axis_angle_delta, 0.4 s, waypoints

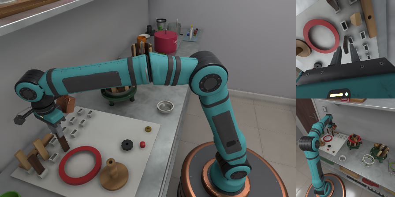R 837 -149 948, 0 0 -100, 72 -69 0, 25. Base. Camera 600 414 1499, -18 -76 -62, -97 25 -2

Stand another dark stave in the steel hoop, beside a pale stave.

position: 0.0 0.0 -1.2; rotation: 0.02 -0.02 -1.00 0.2
base: 0.0 0.0 0.0
